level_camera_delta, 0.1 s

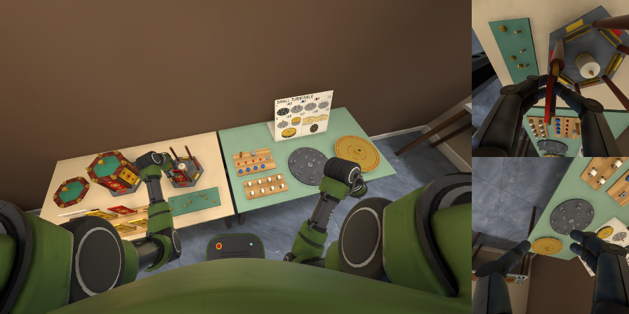R 437 663 239, 28 91 32, -75 0 66, 61, tips 0 -40 145, 12 38 147, -12 38 147. L -334 850 384, 17 98 -9, -7 10 99, 1, tips 0 10 145, 12 -8 146, -12 -8 147. Base. Head -3 60. Camera 1823, 0 87 50, 100 0 0

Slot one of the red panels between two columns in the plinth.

R500500500500500500501t500499500i500500500m500500500 L500508505500500500499t500489495i500508496m500509496 B500500500
